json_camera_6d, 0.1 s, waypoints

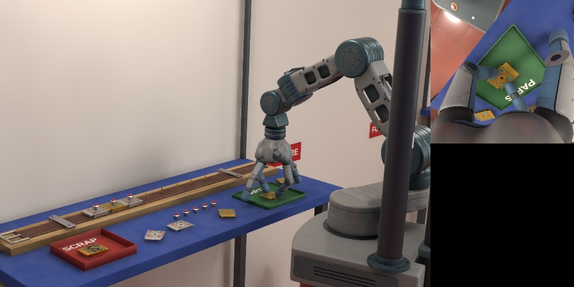R 163 135 2057, -3 96 27, -70 -21 68, 25, tips 0 -23 154, 114 0 146, 0 22 154, -115 0 145. Base. Camera 703, 2 -96 -27
{"arm": {"position": [0.163, 0.135, 2.057], "rotation": [-0.712, 0.174, -0.680, -0.701, -0.213, 0.680], "gripper": 0.025, "thumb": [0.000, -0.023, 0.154], "index": [0.114, 0.000, 0.146], "middle": [0.000, 0.022, 0.154], "ring": [-0.115, 0.000, 0.145]}, "base": [0.000, 0.000, 0.000]}

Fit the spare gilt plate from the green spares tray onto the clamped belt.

{"arm": {"position": [0.165, 0.131, 2.055], "rotation": [-0.709, 0.169, -0.685, -0.705, -0.208, 0.678], "gripper": 0.010, "thumb": [0.000, -0.009, 0.148], "index": [0.107, 0.000, 0.151], "middle": [0.000, -0.002, 0.141], "ring": [-0.109, 0.000, 0.149]}, "base": [0.000, 0.000, 0.000]}
